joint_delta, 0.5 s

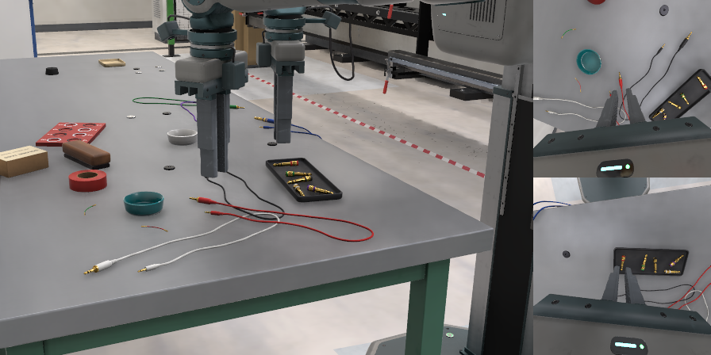R joints 98 16 -108 110 -88 73 -71, 513 -3 63, 0 0 -100, 28 96 0, 13. L joints 90 24 -98 81 -89 82 5, 687 121 63, 0 0 -100, -79 -62 0, 20. Torso joints 711. Base. Camera 1053 1083 387, -40 -86 -32, -91 42 1

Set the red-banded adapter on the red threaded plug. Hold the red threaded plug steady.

R461493477490455480515500 L463481488467472467484500 B500500500
